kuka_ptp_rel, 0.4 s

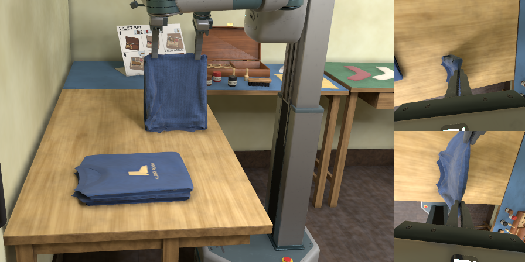R joints 92 9 -99 137 93 -94 128, 322 -57 303, 0 -25 -97, 0 -97 25, 7. L joints 86 15 -90 111 85 -82 -84, 496 -56 304, 0 -14 -99, 0 -99 14, 6. Torso joints 878. Base. Camera 609 1775 710, -15 -92 -37, -99 14 5

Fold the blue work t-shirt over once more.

R: PTP_REL {A1 3.00, A2 -2.21, A3 5.67, A4 -4.58, A5 4.74, A6 0.33, A7 -2.58}
R: GRIP(5.2)
L: PTP_REL {A1 3.75, A2 5.52, A3 1.89, A4 2.31, A5 4.97, A6 -1.36, A7 -3.16}
L: GRIP(7.5)
SET_torso({t1 -0.8})
